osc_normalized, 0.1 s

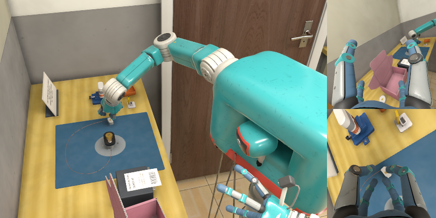R 250 -650 60, -10 -50 -86, 17 84 -51, 24, tips 0 -27 123, 22 0 123, 0 11 119, -22 0 123. L 370 117 382, 38 -92 -7, -83 -38 42, 126, tips 0 73 123, 73 0 123, 0 -73 123, -73 0 123. Base. Camera 752 407 996, -46 -63 -62, -80 59 0

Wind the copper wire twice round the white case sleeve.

[0.000, 0.000, 0.000, 0.000, 0.000, 0.000, 0.84, 0.000, 0.000, 0.000, 0.000, 0.000, 0.000, 0.000, -0.036, -0.037, 0.000, 0.000, 0.000, 0.000, 0.000, 0.000, 0.000, 0.000, 0.000, -1.00, 0.000, 0.000, 0.000, 0.000, 0.000, 0.000, 0.000, 0.000, 0.000, 0.000, 0.000, 0.000, 0.000, 0.000, 0.000]
